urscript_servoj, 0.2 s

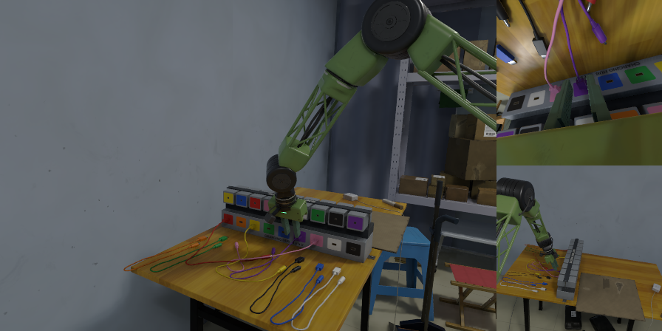R joints 6 47 101 -40 38 119, 874 -180 61, -1 -39 -92, 100 -3 0, 26. Torso joints 574. Base. Camera 457 751 472, 53 -83 -18, -84 -54 1
servoj([0.1032, 0.8119, 1.7596, -0.6984, 0.6585, 2.0749])
rq_move(192)
set_torso([0.574])
set_base([0.000, 0.000, 0.0000])

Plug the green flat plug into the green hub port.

servoj([0.0850, 0.8618, 1.6285, -0.6333, 0.7367, 2.0303])
set_base([0.000, 0.000, -0.0006])
